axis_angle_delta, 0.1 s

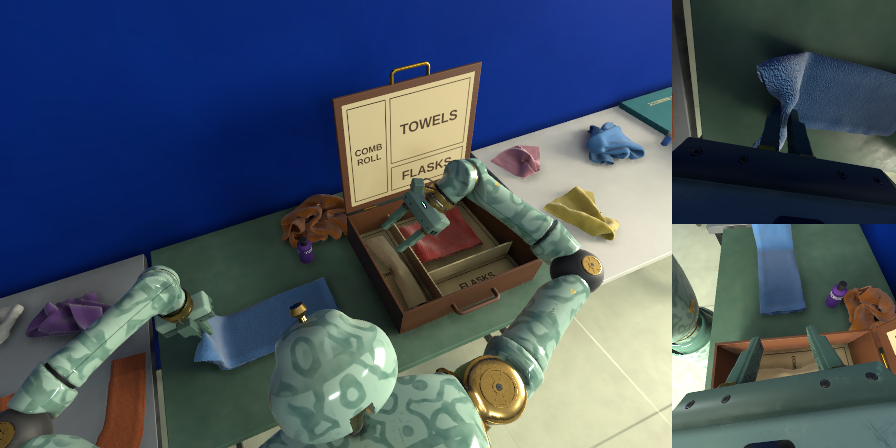R 512 -269 211, 7 73 -68, 99 5 15, 58. L 517 217 99, 0 -14 -99, 1 -99 14, 10. Base. Camera 17 48 924, 62 -22 -75, -38 -93 -5

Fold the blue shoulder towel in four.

right position: 0.0 0.0 0.0
left position: 0.0 -0.2 0.2; gripper: 0.6
base: 0.0 0.0 0.0
